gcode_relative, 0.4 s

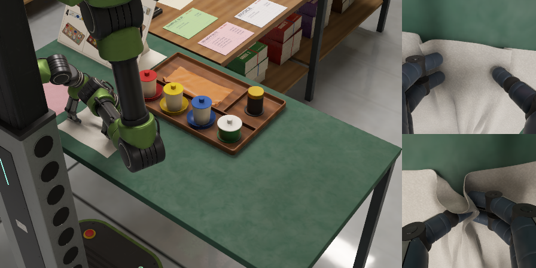R 241 -4 793, -1 0 -100, -100 6 1, 0, tips 0 -4 140, 12 6 143, -12 8 143. L 253 163 797, -1 0 -100, 100 -7 -1, 54, tips 0 35 146, 12 -37 147, -12 -35 147. Base. Camera -773 -1144 2168, 58 45 -67, 61 -79 -1

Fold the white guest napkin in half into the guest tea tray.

T1 M100 (index) 0.0 -1.1 0.0
T2 G91 G1 X-0.1 Y-0.4 Z0.8 A0.0 B0.0 C0.0 S33.2
T2 M100 (thumb) 0.0 -3.7 0.2
T2 M100 (index) 0.0 4.9 0.2
T2 M100 (middle) 0.0 2.8 0.1
